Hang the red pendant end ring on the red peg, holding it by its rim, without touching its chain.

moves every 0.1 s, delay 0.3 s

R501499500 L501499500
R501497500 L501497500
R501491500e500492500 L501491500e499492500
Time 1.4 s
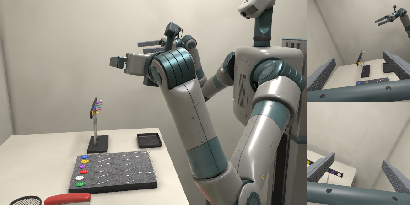C514 R485519641403507476475481595128e579589686 L489522458467507594593518531128e546594399

R502482500e500483500 L502482500e500483500
R502473500e499474500 L502473500e499475500
R502467500e498468503 L502467499e498469499
R501469499e499469502 L501469499e498470499
R501471499e499471501 L501471499e499472500
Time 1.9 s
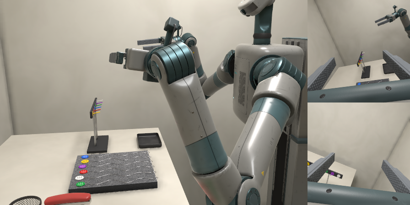C514 R485515641403507476475481595128e579586686 L489518458467507594593518531128e546592399

R501473500e500474500 L501474500e500474501
R502472500e500474500 L501473500e499474501
R502473500e500474500 L502473500e499474501
R502475500e500476499 L502474500e500476501
R501480500e501482496 L502480500e502480502
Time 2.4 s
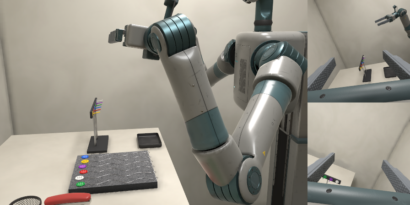C514 R485501641403507476475481595128e579571687 L489504458467507594593518531128e546577398

L501489500
hold
hold
hold
hold
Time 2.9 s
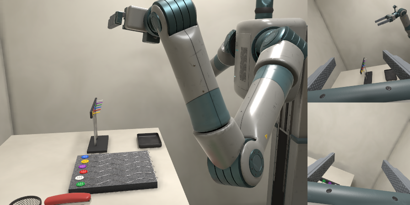C514 R485495641403507476475481595128e579564685 L489497458467507594593518531128e546569399

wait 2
Re507496504
Re513491507
Re518488510
R502499500500500500460e518487510
R502498499500499500460e511491507
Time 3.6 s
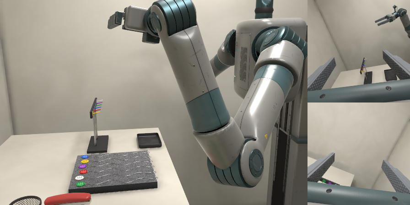C514 R485494641403507476475481595128e581563687 L489497458467507594593518531128e546569399

R502496498500497499460e502495503
R501495497500493498460e497495502
R500495496500490496460e497490504
R500495494500486494500
R500494492500482493500
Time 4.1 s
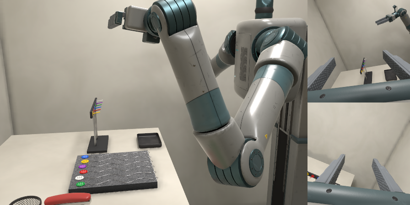C514 R485494641404508474473482594054e585559689 L489497458467507594593518531128e546569399

R500493491501480491500
R499494491501479490500
R499496490501479489500
R499498490501479489500
R499500489500479489500
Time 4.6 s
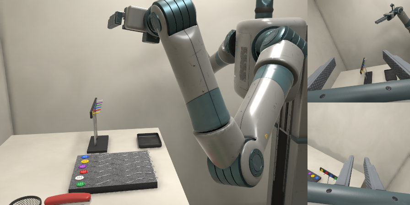C514 R484492638412516455452485587028e584552692 L489497458467507594593518531128e546569399

R498502489500481489500
R498504490500483489500
R498507492499486489500e487470502
R498509492499488489500e471493495
R496516488498488488500e459512489
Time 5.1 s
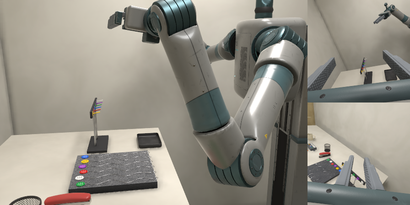C514 R483492634435530430426494567028e583533697 L489497458467507594593518531128e546569399

R494524483497487485500e453518485
R494535477494489482500
R496544471492492481500
R500550467490496481500
R503553465488500482500
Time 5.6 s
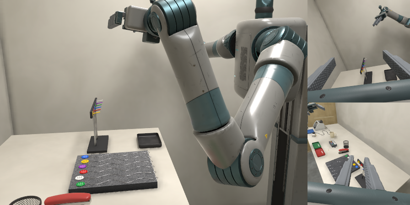C514 R480499628459538417414513548028e569531694 L489497458467507594593518531128e546569399

R507555463486503482500
R510554463486506483500
R514552462485508483500
R516549462485509484500
R518547462485510485500
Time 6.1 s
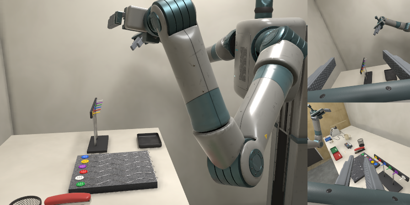C514 R480522614472532409420545540028e572542693 L489497458467507594593518531128e546569399

R519545462485511485500
R520544462486512485500
R521543462486512485500
R521542462486512485500
R521542461486513485500
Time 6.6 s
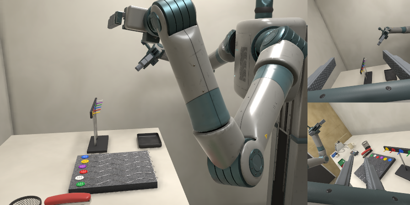C514 R485541599466520408438568538028e584550693 L489497458467507594593518531128e546569399

R519539463488512486500e509505499
R517534466490511488500
R514530470492510489500
R512526473493508491500
R510521477495507492500
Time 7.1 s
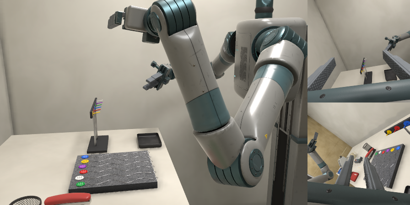C514 R494562580451509413464588530028e594557691 L489497458467507594593518531128e546569399

R508518480496506493500e470484502
R507518483497506493500e472489500
R508520482497506493500e479504494
R508524477496507492500e479518488
R510531466495509489500e475536478
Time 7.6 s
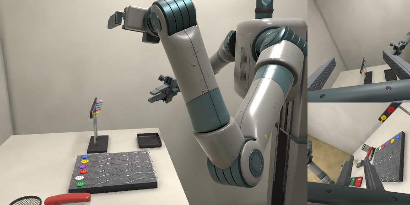C514 R498572569442508419479595524028e584552692 L489497458467507594593518531128e546569399

R511539456495511487500e471552467
R511544450496513485500e471562457
R510545449497513485500e475566448
R509544448497513485500e480567441
R508543448498513485500
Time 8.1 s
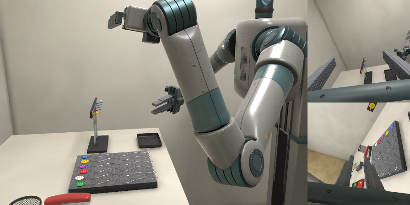C514 R501585555433511426496598519028e574568682 L489497458467507594593518531128e546569399

R507543447498513485500
R506542447499513486500
R504541449499513486500
R503537453500512487500
R503532460500511489500e503533437
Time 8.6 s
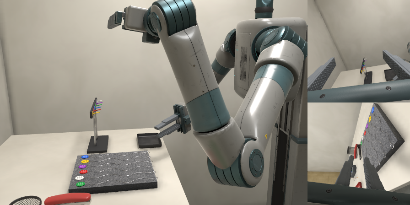C514 R504602535425523438518597513028e569591660 L489497458467507594593518531128e546569399

R502524469500508492500
R502517479500506494500
R502510488
R501504494500502498500
R501501499
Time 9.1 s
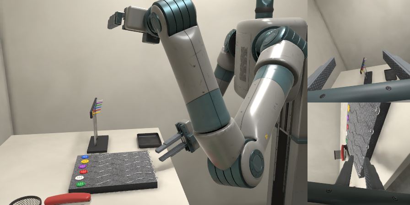C514 R505619514420536452538592507028e570611628 L489497457467507594593518531128e546569399

hold
R501499501
hold
hold
hold
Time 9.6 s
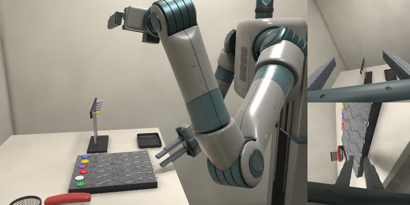C514 R505621511420538454540591506028e571612625 L489497458467507594593518531128e546569399

R501498501
R501498502
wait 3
R500500500
R498501499
R495502497
R492504495499500500500
R490505494
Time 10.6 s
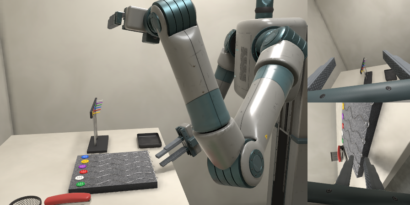C514 R505621512420538454540591506028e571612625 L489497458467507594593518531128e546569399

R490505495
R492503496
R495502498
R498501499
hold
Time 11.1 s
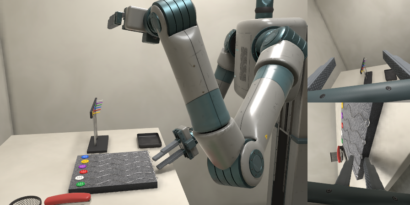C514 R501623509420538454540591505028e569612623 L489497457467507594593518531128e546569399

hold
hold
R501499501500500500472
hold
hold
hold
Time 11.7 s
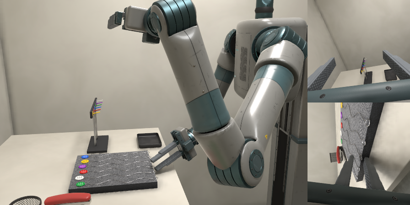C514 R500623509420538454540591505028e568612622 L489497458467507594593518531128e546569399

hold
hold
R499495501
R497490500
R492480499
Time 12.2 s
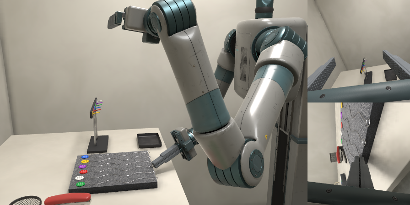C514 R500623509420538454540591505001e568612622 L489497458467507594593518531128e546569399

R487471498
R479461497501499498500e463488491
R472456497501498496500e451482489
R465452496502497493500e441475487
R462452495503497491500e438469485
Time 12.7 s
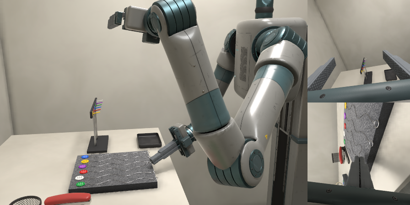C514 R496616508420538454541591505001e562610620 L489497458467507594593518531128e546569399

R459452494503497491500e437464484
R457454494503497490500
R456456494502497490500
R455456494502497490500
R455456495501497490500
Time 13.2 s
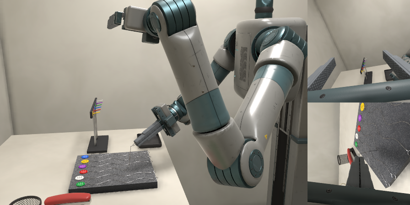C514 R480597506427548452550586510001e536597614 L489497458467507594593518531128e546569399

R455456494501498489500
R455456495501498488500
R456456495501498487500
R457454497501498487500
R460453499500499487500
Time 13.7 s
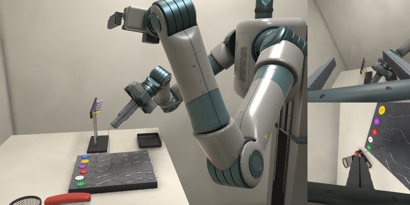C514 R462580503436559451561578514001e518582609 L489497458467507594593518531128e546569399

R465449504500499487500
R473447511500499487500
R486449526501499487500
R499456540501499486500
R510468554500500486500e495478524
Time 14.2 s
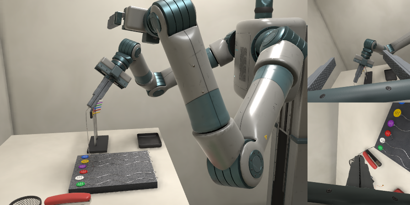C514 R443561502451571450575564517001e503559601 L489497457467507594593518531128e546569399

R515480561500500486500e500489531
R517491564500500487500e504491543
R517499566500501487500e507490551
R517506566500501487500e511488558
R517513565500502487500e515493557
